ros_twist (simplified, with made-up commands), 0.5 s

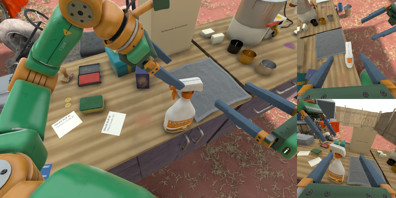R 383 -83 294, 62 75 -23, 78 -63 5, 80. L 395 69 306, 39 -55 -74, -82 -58 0, 80. Camera 122 25 568, 54 21 -81, 36 -93 0

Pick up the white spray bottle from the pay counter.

right_twist: {linear: {x: 0.004, y: 0.012, z: 0.003}, angular: {x: -0.02, y: 0.00, z: -0.01}}
right_gripper: {position: 0.080}
left_twist: {linear: {x: -0.003, y: -0.013, z: 0.008}, angular: {x: 0.04, y: 0.04, z: -0.02}}
left_gripper: {position: 0.080}
